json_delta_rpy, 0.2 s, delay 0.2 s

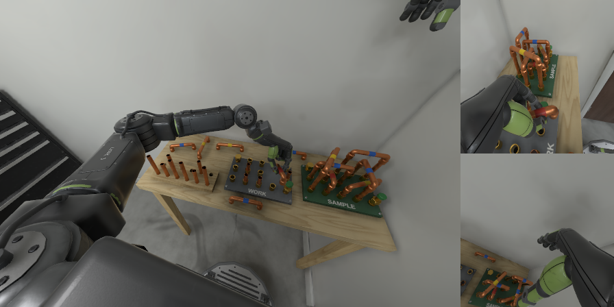R 551 -182 522, 0 0 -100, 100 -4 0, 96, tips 15 -12 123, 21 106 124, 4 106 125, -13 107 122, -28 104 102. L 450 -37 138, -41 -29 -87, -57 82 0, 4, tips 15 -32 124, 16 -58 125, 6 -45 63, -10 -42 56, -22 -42 51. Base. Camera 100 25 559, 64 22 -74, 32 -95 0

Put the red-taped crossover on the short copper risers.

{"left": {"position": {"x": 7.6, "y": 31.6, "z": -0.1}, "rotation": {"roll": -0.1, "pitch": 0.1, "yaw": -8.0}, "grip": 0.00}}
